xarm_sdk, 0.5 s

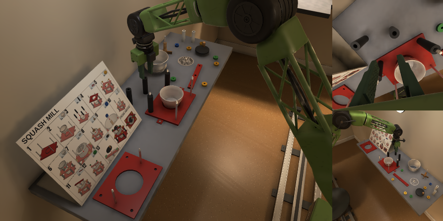R 956 -139 143, 0 0 -100, -13 -99 0, 38. Base. Camera 372 543 855, 40 -57 -72, -81 -58 1
arm.set_servo_cartesian([956.2, -139.1, 142.9, -179.9, 0.2, -7.3])
arm.set_gripper_position(308)
base.move(0.0, 0.0, 0.0)

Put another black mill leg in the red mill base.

arm.set_servo_cartesian([992.8, -171.2, 126.2, -180.1, -0.1, -8.3])
base.move(0.1, 0.1, 0.0)
